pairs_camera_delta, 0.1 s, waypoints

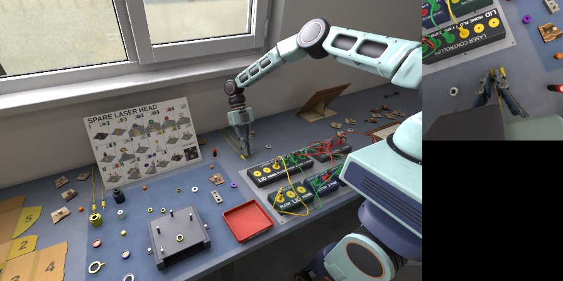R 160 45 915, 22 97 7, -94 23 -27, 10. Base. Camera 587, -4 -82 -57

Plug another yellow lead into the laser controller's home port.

position x=-5 y=-15 z=-18 rotation rx=-0.2 ry=+0.1 rz=-0.1 grip=-10 | base forward=+0 left=+0 turn_left=+0.0
